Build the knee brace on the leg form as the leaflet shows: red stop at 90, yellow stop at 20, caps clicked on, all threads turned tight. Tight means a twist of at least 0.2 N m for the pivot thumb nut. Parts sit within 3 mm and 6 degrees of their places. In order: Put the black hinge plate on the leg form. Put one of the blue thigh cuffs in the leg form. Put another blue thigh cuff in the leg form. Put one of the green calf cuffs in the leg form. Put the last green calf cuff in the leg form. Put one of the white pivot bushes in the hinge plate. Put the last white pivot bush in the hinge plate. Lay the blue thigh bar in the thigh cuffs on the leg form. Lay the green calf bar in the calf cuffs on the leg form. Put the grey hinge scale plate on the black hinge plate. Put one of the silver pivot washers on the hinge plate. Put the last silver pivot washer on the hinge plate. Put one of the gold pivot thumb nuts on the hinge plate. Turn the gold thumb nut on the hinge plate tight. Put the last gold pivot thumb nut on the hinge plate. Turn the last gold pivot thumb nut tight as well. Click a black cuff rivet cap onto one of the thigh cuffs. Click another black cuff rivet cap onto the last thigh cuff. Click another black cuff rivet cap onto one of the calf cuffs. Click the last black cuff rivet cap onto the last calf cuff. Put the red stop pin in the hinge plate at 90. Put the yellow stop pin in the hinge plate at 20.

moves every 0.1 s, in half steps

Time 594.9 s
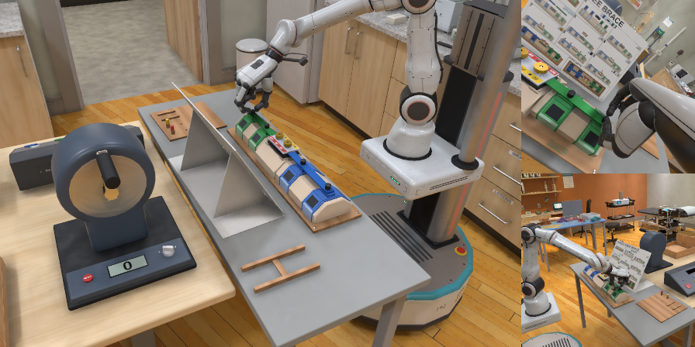C536 R498686591492600494416490447005t525547654i526585657m509564589r486561579l469559572e620584593

Rt500500501m500499508r500497505l501497504
R502496501m500499508r500497509l501497508
R495482504m500500509
R485468507t500499500m499499507r500499506l501500504
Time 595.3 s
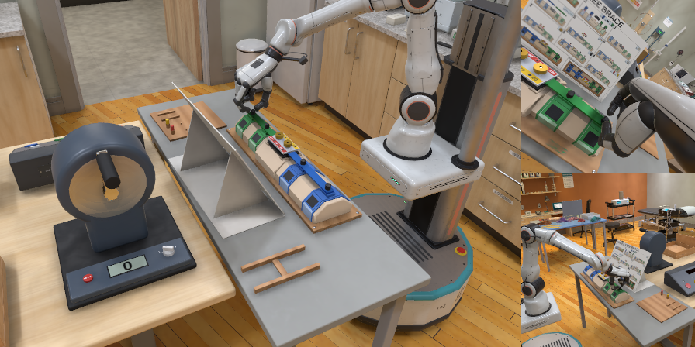C536 R497684591492600494416490447006t525547654i526586657m509562599r486558588l469556580e620584593

R462476515501504498500r500499504l501500502
R439492523501510498500m500500503r500500503l501500502
R421506525500516497500r500500503l500500503
R409510524501520496500m500500502
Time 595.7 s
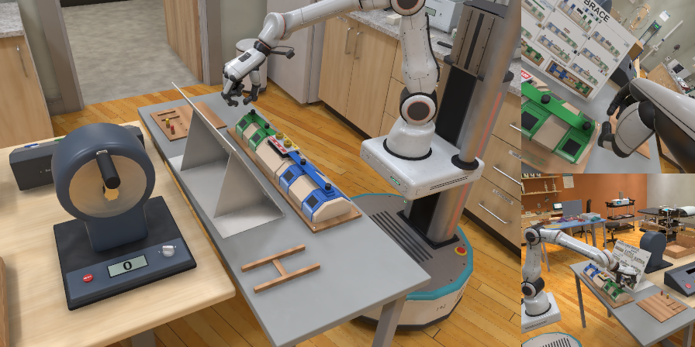C536 R485682596494600495412492453006t525547654i526587657m509562604r486557593l470556583e610587595

R402516513502522497500m500500501l501499502
R400516502503524500500
R400514492503524500500
R406512487503522500500
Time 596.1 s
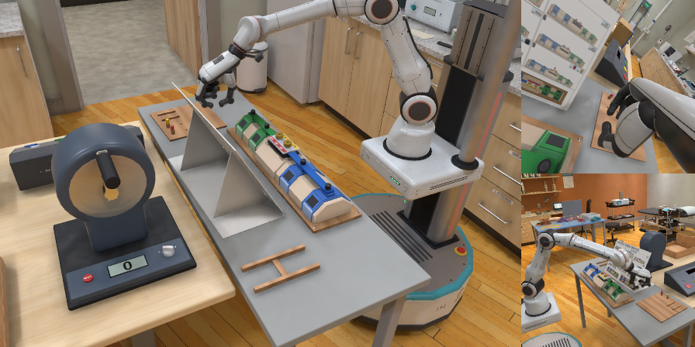C536 R464685597498600497405497468006t525547654i526587657m509561605r486557594l470555585e593595596

R413512484503520500500
R418512483503518500500
R427510485502518501500
R434510485502516501500
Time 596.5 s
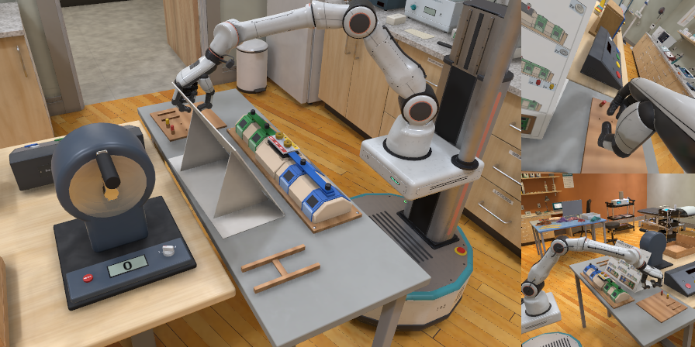C536 R448688595501600498402501480006t525547654i526587657m509561605r486557594l470555585e578606595

R442508488503514502500
R448510490502512501500
R457508491500508503500
R465508494502506501500
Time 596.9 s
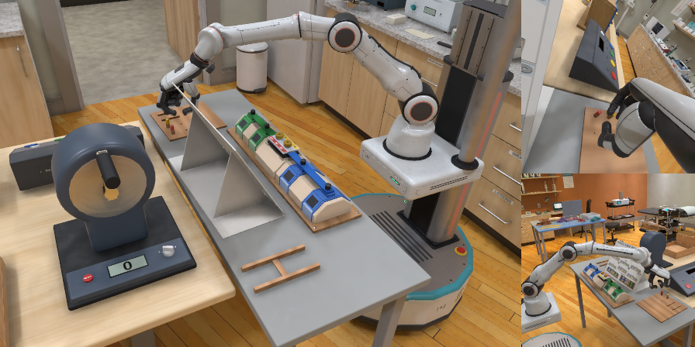C536 R434691592502600499400502490006t525547654i526587657m509561605r486557594l470555585e568616594

R473506493
R480508493
R490508497500500503500
R497506500
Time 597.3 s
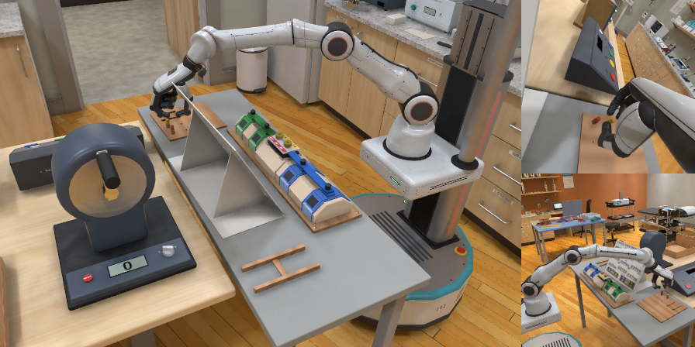C536 R429693591502600500400502492006t525547654i526587657m509561605r486557594l470555585e564622593

hold
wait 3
R501498498
hold
hold
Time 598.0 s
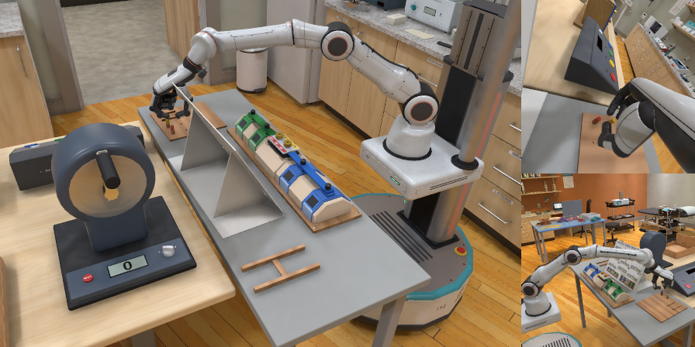C536 R429694591502600499400502492006t525547654i526587657m509561605r486557594l470555585e564622593

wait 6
R500508493
R496520485
R497528483
R498524489
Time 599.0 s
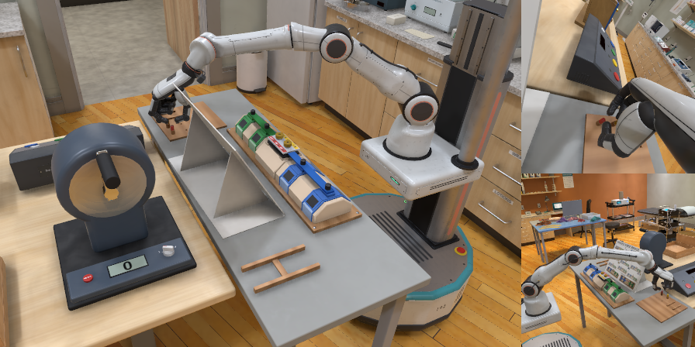C536 R428698589502600499400502492006t525547654i526587657m509561605r486557594l470555585e563623592

R501520496
R502516497
R501512498
R501508498
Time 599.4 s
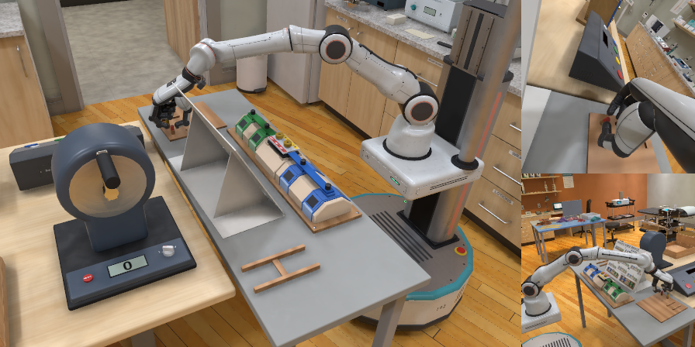C536 R428702588502600500400502492006t525547654i526587657m509561605r486557594l470555585e562624592

hold
hold
hold
Rt500505500i500495500
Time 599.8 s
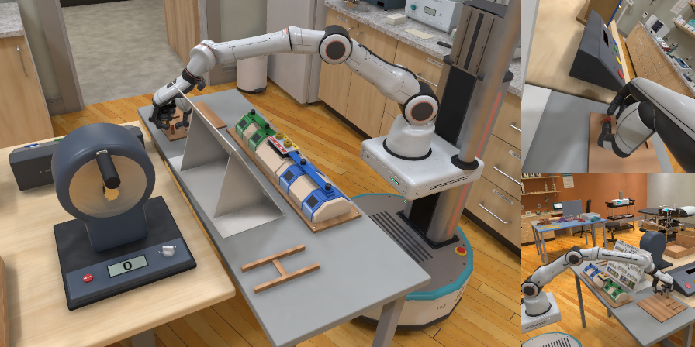C536 R428702588502600499400502492006t525547654i526586657m509561605r486557594l470555585e562624592

hold
Ri500495500
Rt500503500i501495500
Rt499498500i500499499
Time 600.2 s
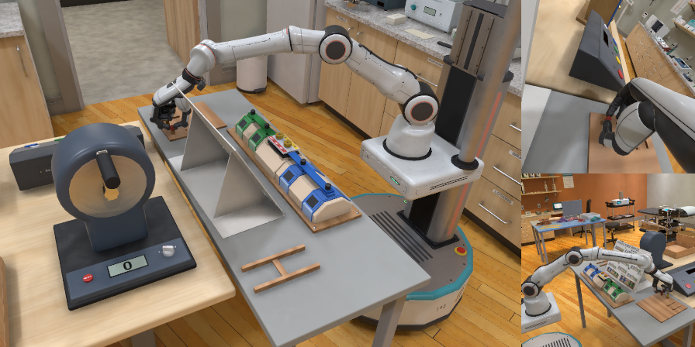C536 R428702588502600499400502492000t525551655i526581657m509561605r486557594l470555585e562624592

Rt500501499i500498498m500500499r500500498l500501498
Rt501505497i501495497m500500495r500500496l501500496
Rt501507497i501494497r500500496l501501496
R503494500m500500495r500500496l501501496
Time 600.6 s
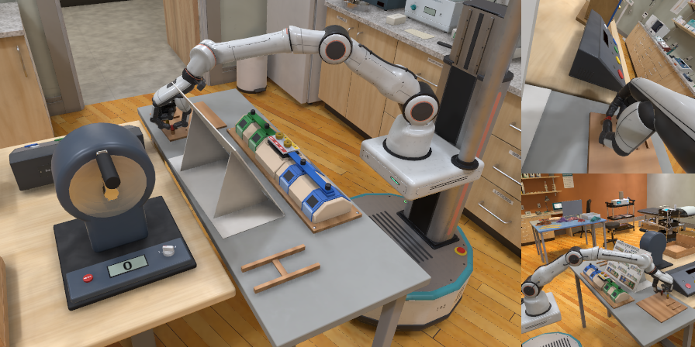C536 R428702588502600499400502492000t525552654i526580656m509562600r486557590l470556581e562624592

R503488500t501507498i501494498m500500496r500500496l501501496
R503482500m500500496r500501496
R502478501m500500496r500501496l500501497
R502482501m500500496r500501496l500501497
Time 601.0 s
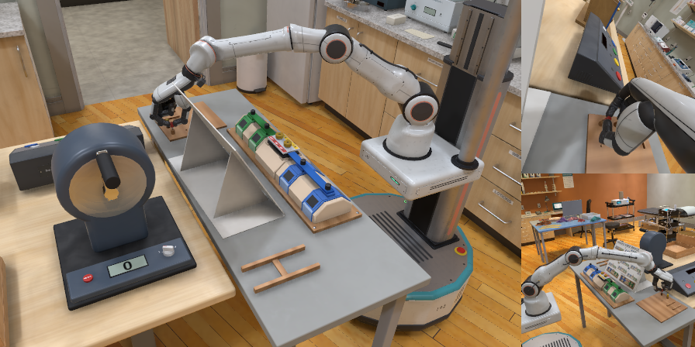C536 R428699588501600499400501492000t525552654i526580656m509562595r486558585l470557576e563623592

R503490500m500500496r500501496l500501497
Rm500501496r499501496l500501497
hold
Rm500502498r499502498l500501498
hold
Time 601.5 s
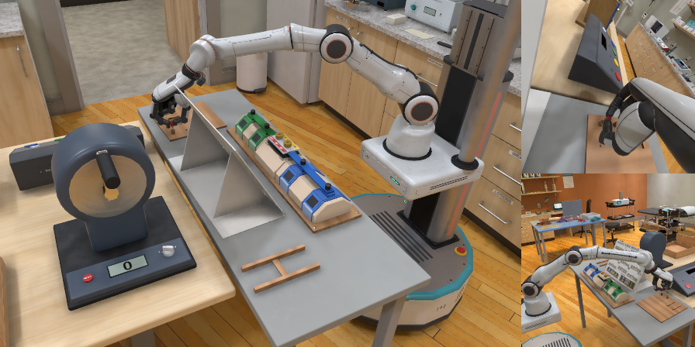C536 R428699588502600499400501492000t525552654i526580656m509564590r486559580l469559572e563623592

hold
R516484499
R533472499
R554466497502494501500
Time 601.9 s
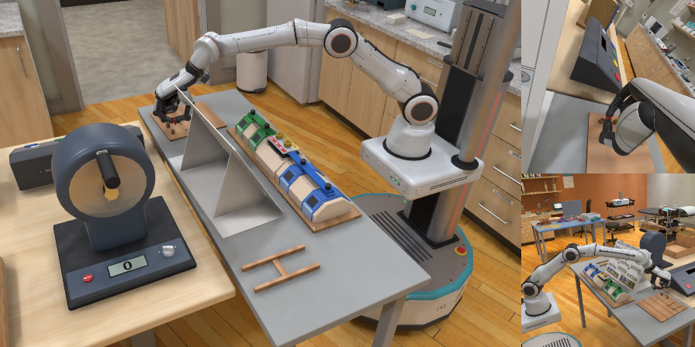C536 R432695588501600500400501491000t525552654i526580656m509564590r485560580l469559572e566619592

R574476496500488500500
R591480496500484500500
R601480496498482499500
R605480494498480499500
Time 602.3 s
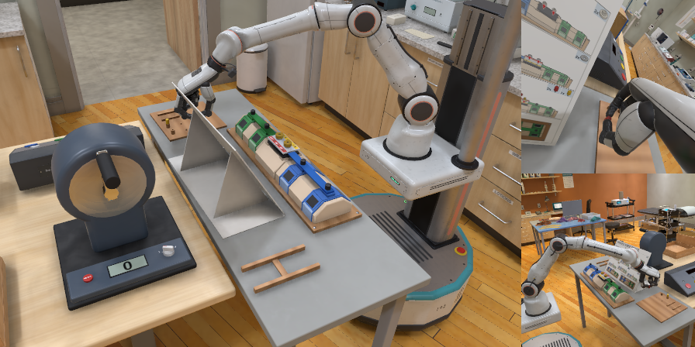C536 R452691587500600500402500479000t525552654i526580656m509564590r485560580l469559572e581602592

R607482491498480499500
R606482480500480497500
R601480469498480496500
R596480456498478496500
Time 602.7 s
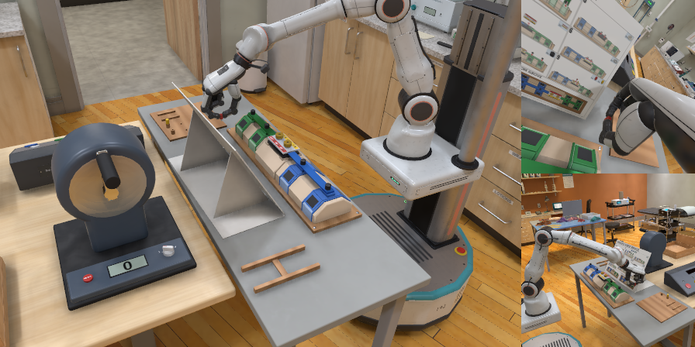C536 R474687582499600499406498465000t525552654i526580657m509564590r485560580l469559572e600591591

R590482446498478496500
R584482435500480497500
R578482428500480497500
R575482426498480496500
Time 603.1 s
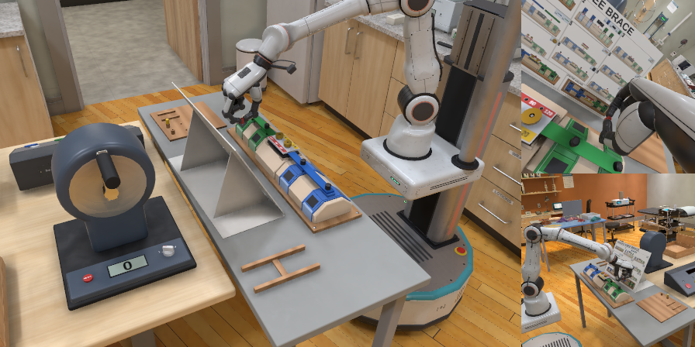C536 R492683568498600499412498452000t525552654i526580657m509564590r485560580l469559572e615585588

R571484428498480496500
R566484432498480499500
R563486437498482499500
R556488442497484498500
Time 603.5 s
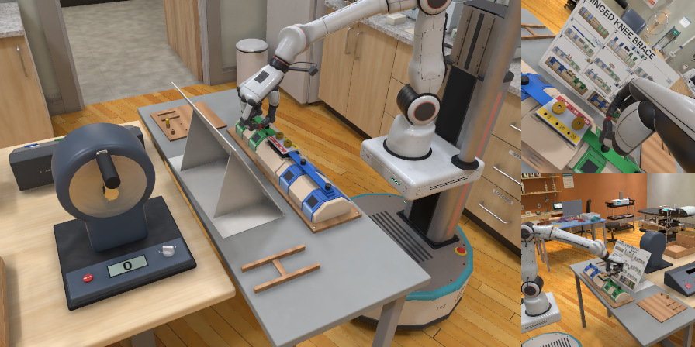C536 R504681555498600499419498442000t525552654i526580657m509564590r485560580l469559572e627583587

R550490447498486496500
R544490455500488497500
R539494459498490499500
R533496464498492499500
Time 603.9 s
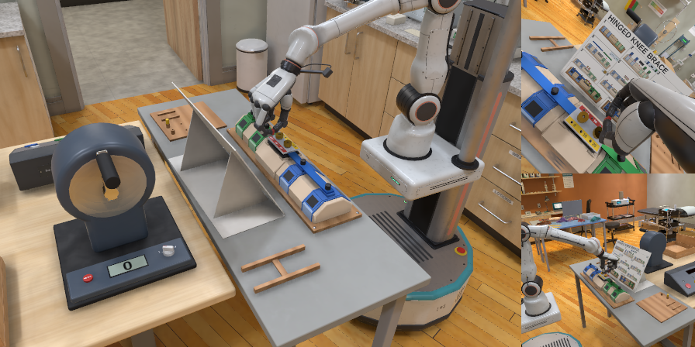C536 R515679544499600498425498434000t525552654i526580657m509564590r485560580l469559572e633583587

R528500471
R521504481498498499500
R514508488
R507508493
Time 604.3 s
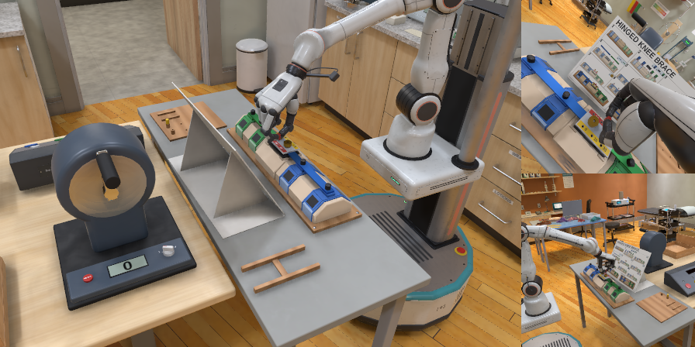C536 R519680540499600498426498433000t525552654i526580657m509564590r485560580l469559572e636583588

R504506498
R502502501498500499500
R499500502
hold
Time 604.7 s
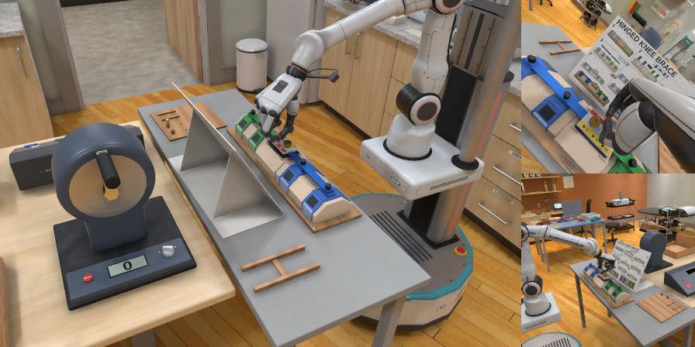C536 R519681539500600498426498433000t525552654i526580657m509564590r485560580l469559572e636583587

hold
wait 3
R503502500
R503506500499500502500
R502506501
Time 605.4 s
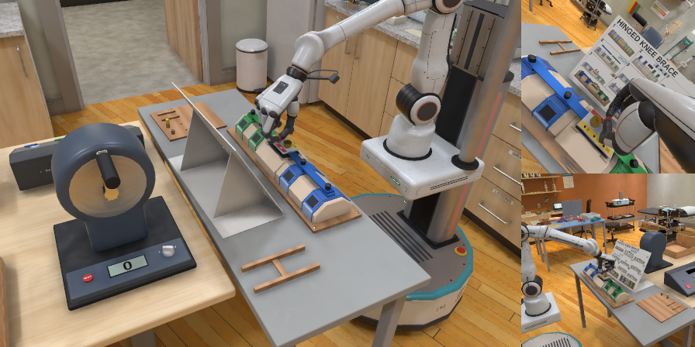C536 R519682539499600497426498433000t525552654i526580657m509564590r485560580l469559572e636583587

R500506503
R500506500
R500508500
hold
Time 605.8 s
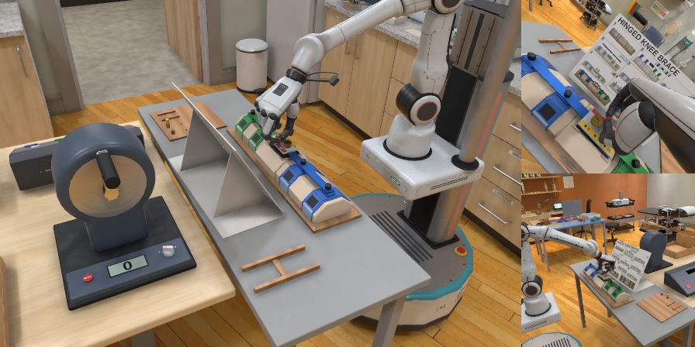C536 R519684539499600497426497433000t525552654i526580657m509564590r485560580l469559572e635583587

hold
Rt502507497m500500499r500501499
hold
hold
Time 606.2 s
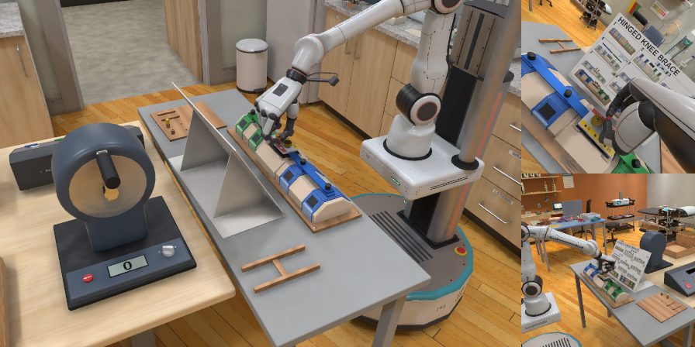C536 R519684539499600497426497433000t525552654i526580657m509564589r486560579l469559572e635583587

R502502501
R502506501497500500500
R502508501
R502508501498500499500
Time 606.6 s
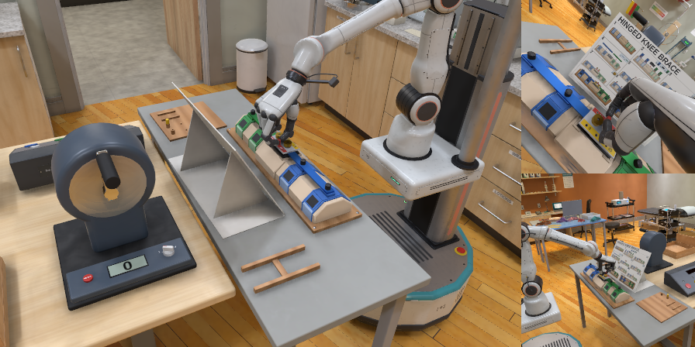C536 R519685539499600496426496433000t525552654i526580657m509564589r486561579l469559572e635583587

hold
Rt501505498i500495498
Rt500502499i500498499
Rt500499500i500501500
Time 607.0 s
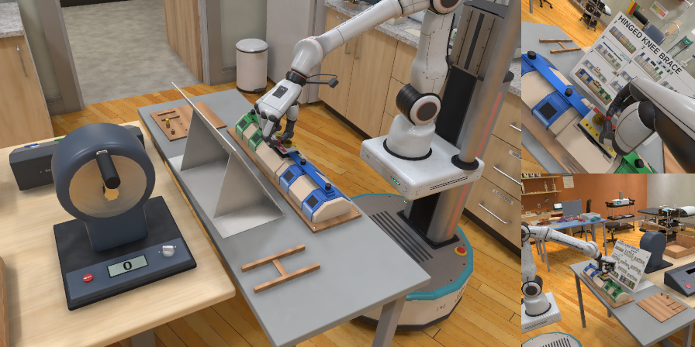C536 R519685539500600496426497433000t525552654i526581657m509564589r486561579l469559572e634583587

Rt500499500i500501500
Rt500498500i500502500
Rt500498500
Rt501498500
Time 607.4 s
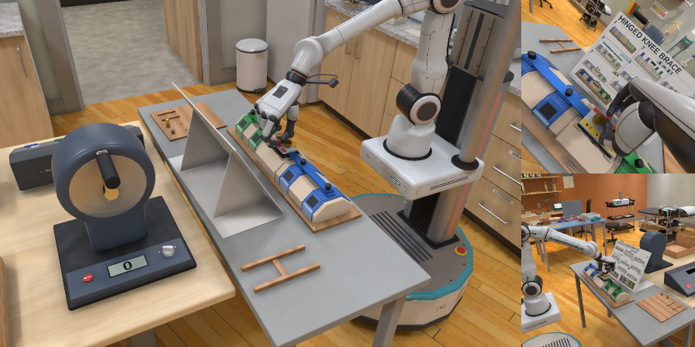C536 R519685539500600496426497433002t525550654i526583657m509564589r486561579l469559572e634583587

Rt501498500i500501500
hold
hold
Rr501500500l499500500
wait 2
R499478504t501497500i500502500
R493460510r499500500l501500500
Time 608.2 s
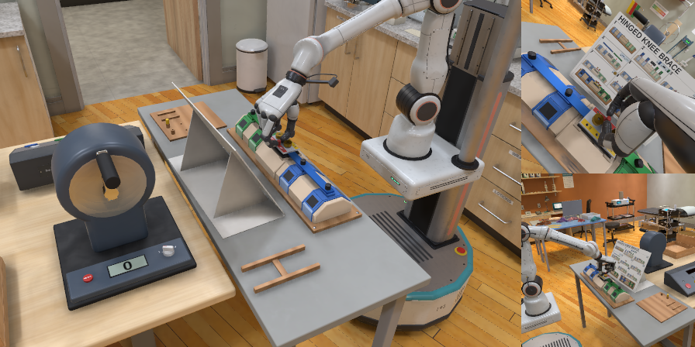C536 R519685539500600496426497433004t525548654i526584657m509564589r487560579l468559572e635583587

R476456527500506500500t500499500i500502500m500499503r499499502l501500502
R455470546501512498500m500499508r500496504l502497504
R439486562501518498500t499501501m500499508r500498508l501497508
R429498572501522498500m499500509r500499506l501499504
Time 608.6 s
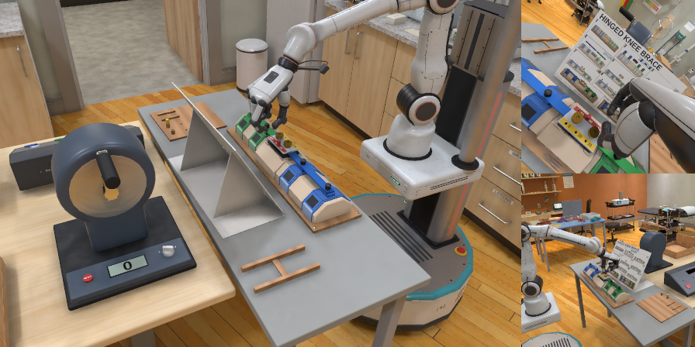C536 R510677548500600496420497440007t525546654i526586657m509563596r486557584l469556576e631583587

R426504575502524501500m499499508r500500504l500500502
R426508575502526501500t499500500i499500500m500498505r500500503l500500502
R426510575504526501500m500500503r500500503
R425510574504524501500m500501502r500500503l501500502
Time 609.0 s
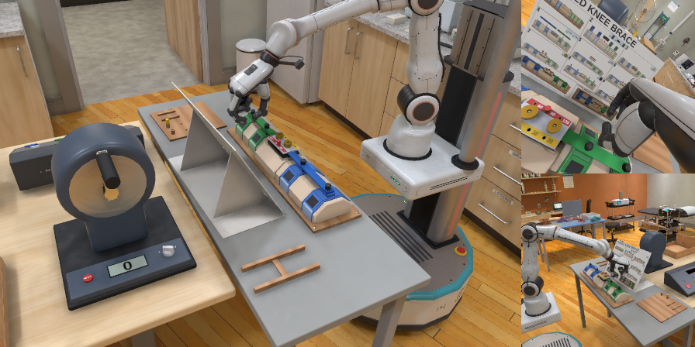C536 R494679565501600496411499455006t524547655i525587657m509561603r486557590l469556580e620584588

R423510573503526502500m500501502r500500503l501500502
R422510572503526502500r500500503l500500502
R418508567503526502500l500500503
R414508561502526501500
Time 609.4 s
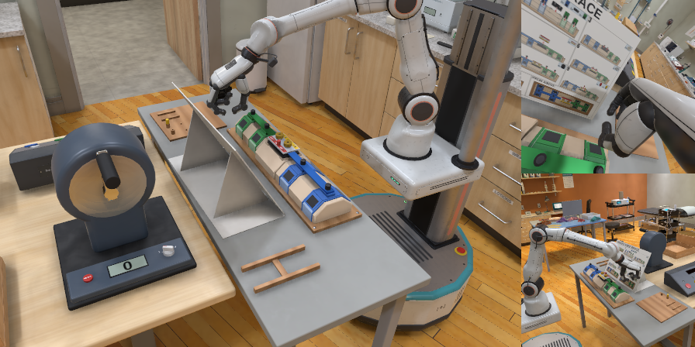C536 R477681580501600497404500473006t524547655i525587657m509562605r486557593l469556583e606588590

R412510555503524502500l501499501
R408510550503524502500l501499501
R405508540503524502500
R407506534502524504500
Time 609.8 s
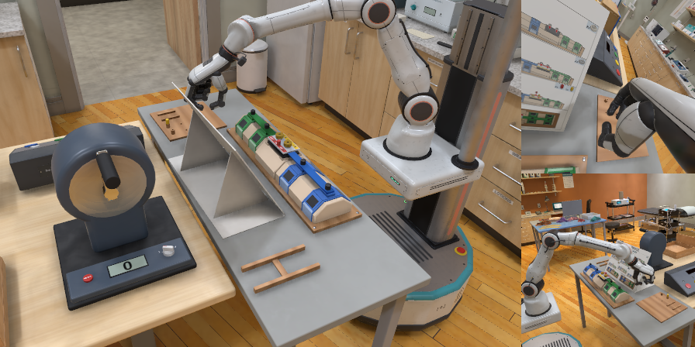C536 R457684591502600498400502491006t524547655i525587657m509562605r486557594l470555585e589597592

R411506528502524504500
R418506525503522502500
R425508522503518502500
R432510520502516504500
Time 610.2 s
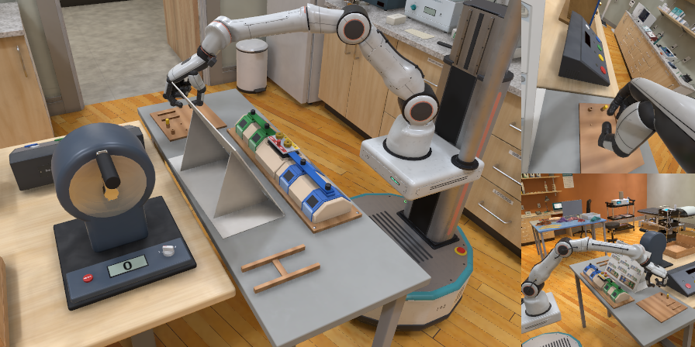C536 R438686598503600498400503507006t524547655i525587657m509562605r486557594l470555585e573610593

R441510517502514504500
R449510513502512504500
R459514510502510504500
R469516509502508501500
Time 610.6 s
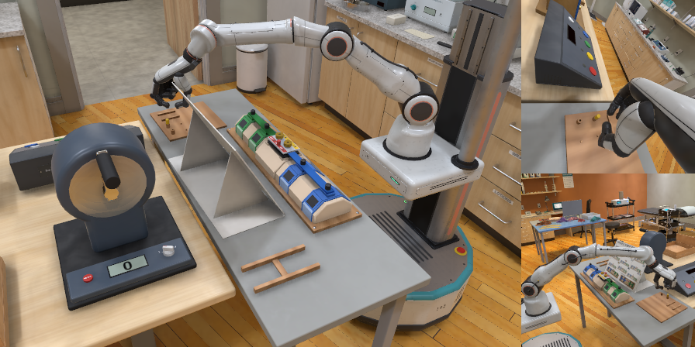C536 R427689601502600499401502517006t524547655i525587657m509562605r486557594l470555585e563623594

R481518506
R492518501
R498512499
R501506498
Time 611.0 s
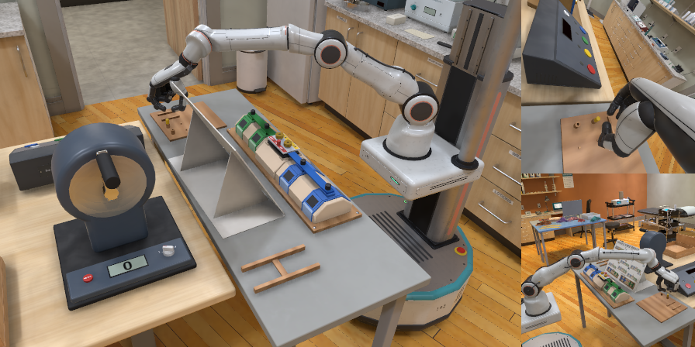C536 R424693602502600499402502518006t524547655i525587657m509562605r486557594l470555585e560629594

R501502498
hold
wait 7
R503496500
hold
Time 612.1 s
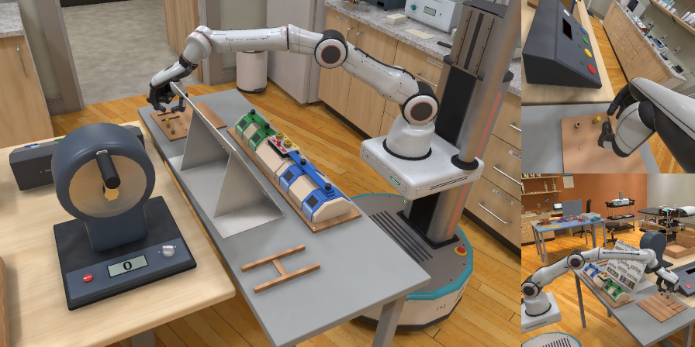C536 R424693602502600499402502518006t524547655i525587657m509562605r486557594l470555585e560628594

hold
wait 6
R499510492
R493522485
R492528487
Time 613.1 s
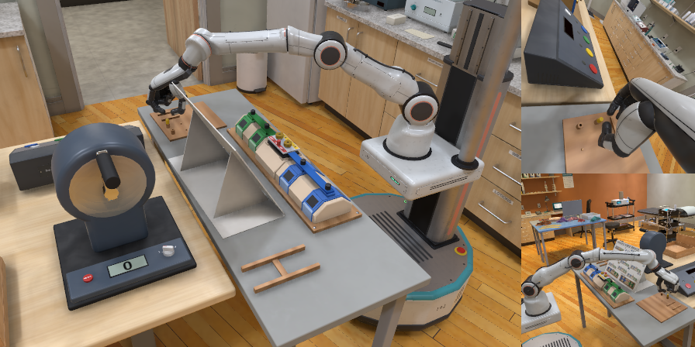C536 R423696601502600499402502518006t524547655i525587657m509562605r486557594l470555585e559630593

R496522492
R500518497
R501518498
R501514498
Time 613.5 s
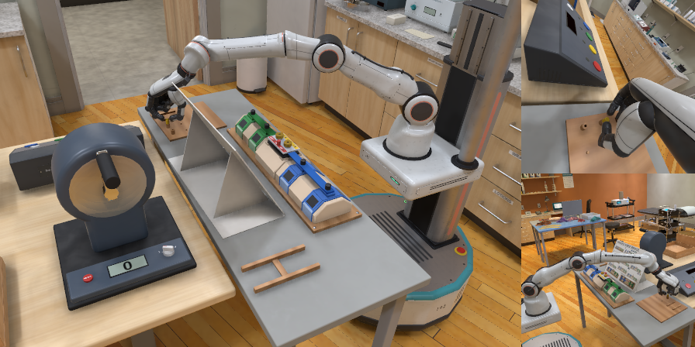C536 R422700600502600499402502518006t524547655i525587657m509562605r486557594l470555585e558632593

R501506498
R503500500
hold
Rt500505500i501494500
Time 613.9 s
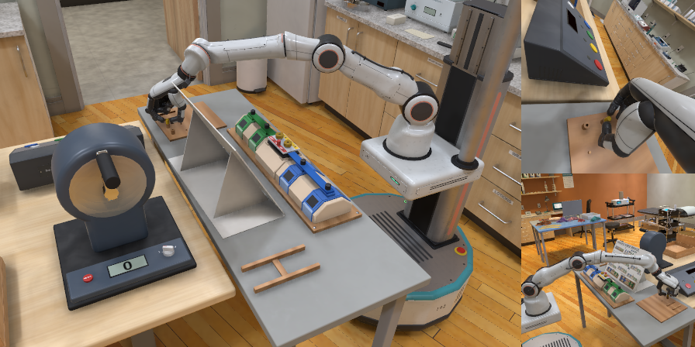C536 R422702599502600499402502518006t524547655i525587657m509562605r486557594l470555585e558632593

hold
Rt500504500i501494500
Rt500503500i500494500
Rt500501499i500497498l500500499
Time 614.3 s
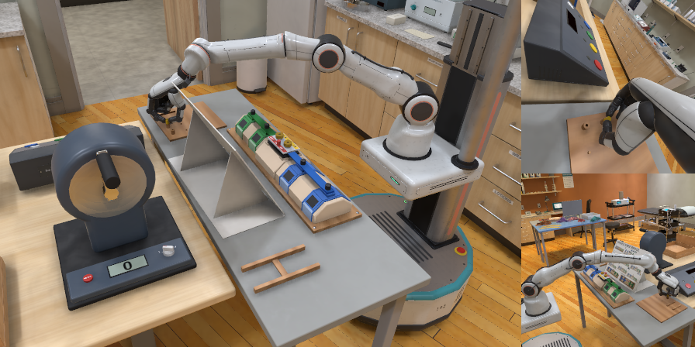C536 R422702599502600499402502518000t524551655i526581658m509562605r486557594l470555585e558632593

Rt501504497i501496496m500500496r499500496l500501497
Rt501506496i501494495l501500496
Ri501494497m500500495r500500496l501501496
R503494500t501506498i501493498m500500495r500500496l501501496
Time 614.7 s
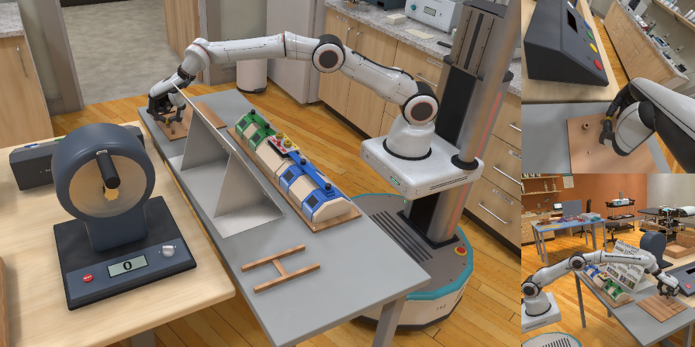C536 R422702599502600499402502518000t524552654i526580656m509562601r486557589l470556581e558632593

R503488500r500501496
R503482500i501493497m500500496r500501496l500501497
R503478500m500500496r500501496l500501497
R503480500
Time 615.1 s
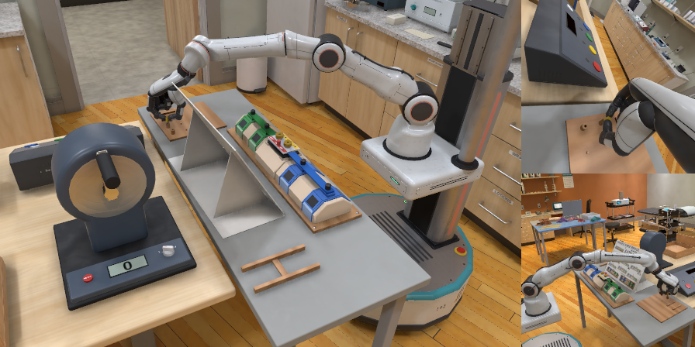C536 R422699599502600499402502519000t524552654i526579657m509562595r486558584l470558576e558631593

Rm500500496r500501496l500501497
hold
Rm500501497r499502498l500501498
hold
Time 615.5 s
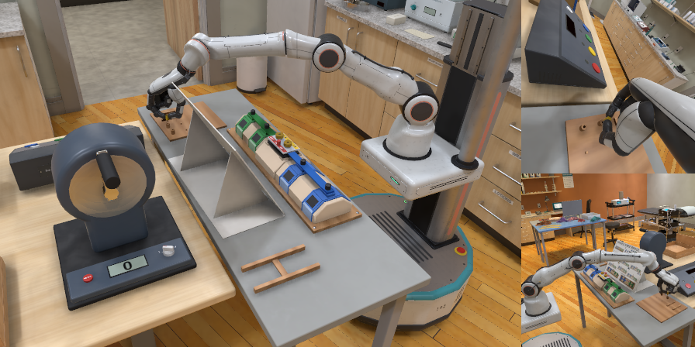C536 R422698599502600499402502518000t524552654i526579657m509563590r486560580l469559573e558631593

Rm500502498r499502499
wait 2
R503476500
R510454497
R530442492500508503500
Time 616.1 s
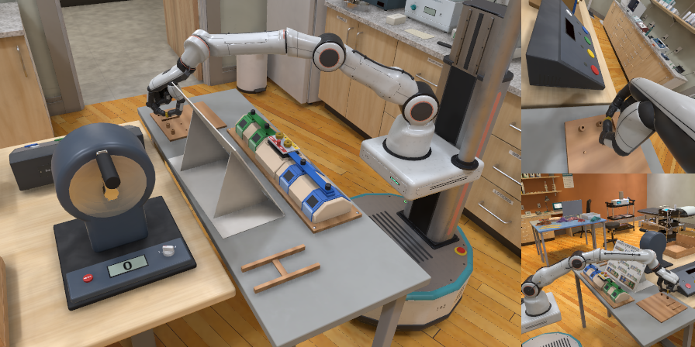C536 R423694599501600499402502518000t524552654i526579657m509565589r485561580l469559573e559630593

R555448485502514501500
R576454480502518501500
R586466476500522500500
R596474476501524498500
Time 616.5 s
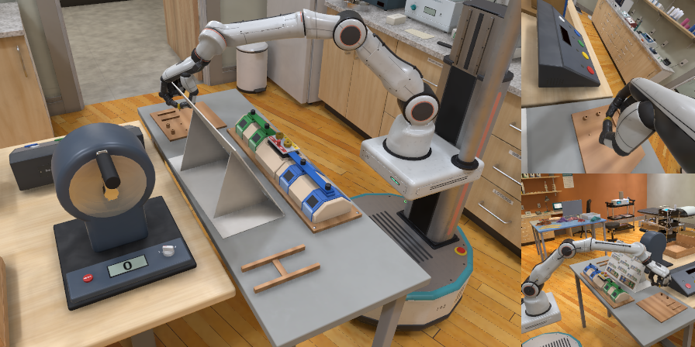C536 R437685596499600499405500532000t524552654i526579657m509565589r485561580l469559573e574609589

R602478475501524498500
R603478473501524498500
R604480471502524497500
R604482469502524497500
